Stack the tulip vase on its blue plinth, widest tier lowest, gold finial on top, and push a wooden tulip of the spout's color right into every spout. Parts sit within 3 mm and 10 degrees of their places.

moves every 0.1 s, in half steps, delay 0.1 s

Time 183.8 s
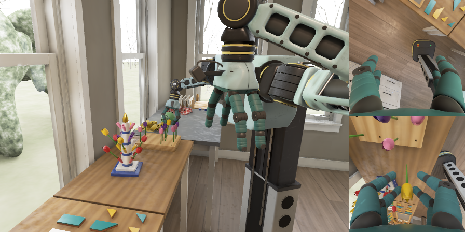C515 R496599584481595476598516485041t519472631i519528631m481519632r481482632e575528571 L530536359500600500470500596112t519566631i519434631m481434631r481566631e592515331

R501444498e500446500 L503444499e500446500
R501458498e500454500 L501458498e502454501
L501478498
hold
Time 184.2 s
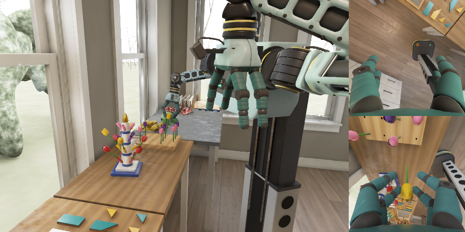C515 R496590584481595476598516485041t519472631i519528631m481519632r481482632e575519571 L530527359500600500470500596112t519566631i519434631m481434631r481566631e592506331

R500498500
hold
hold
R500494486e502484501
R497494472e500466504
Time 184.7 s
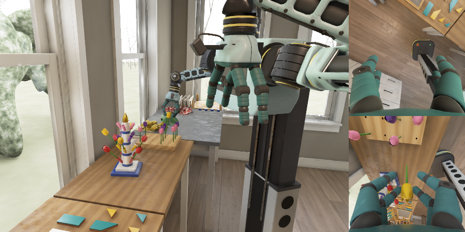C515 R495589584481595476598516485041t519472631i519528631m481519632r481482632e575517571 L530526359500600500470500596112t519566631i519434631m481434631r481566631e592504331

R498504454e502458504
R499520442501498503500e497460505
R495528426501494510500e501458503
R485524412502490520500e499452502
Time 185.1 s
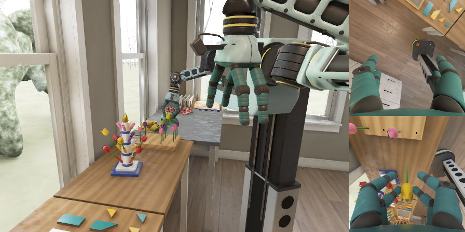C515 R495590578480595477598516485041t519472631i519528631m481519632r481482632e575512571 L530526359500600500470500596112t519566631i519434631m481434631r481566631e592504331

R472510395504486531500e493440503
R462496384506484539500e481436504
R454484379508482543500e463428510
R449478378510482544500e462454511
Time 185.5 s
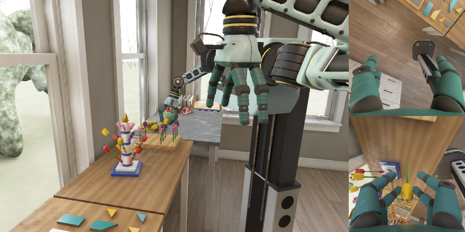C515 R491593562468592478595531493041t519472631i519528631m481519632r481482632e573502572 L530526359500600500470500596112t519566631i519434631m481434631r481566631e592504331

R449478383508482543500e483508508
R447482393508484540500
R449490416507488530500
R453500440505492522500
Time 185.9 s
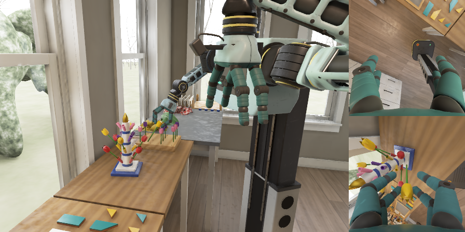C515 R482589542449583479585553505041t519472631i519528631m481519632r481482632e570501574 L529526359500600500470500596112t519566631i519434631m481434631r481566631e592504331

R463508465
R475512484
hold
R496504500
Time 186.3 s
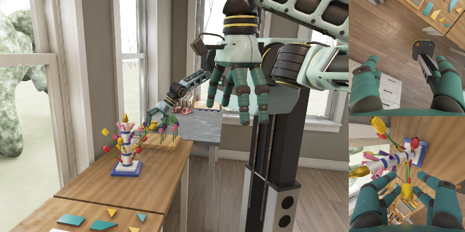C515 R475590533442579479579561509041t519472631i519528631m481519632r481482632e568512575 L530526359500600500470500596112t519566631i519434631m481434631r481566631e592504331

hold
hold
hold
hold
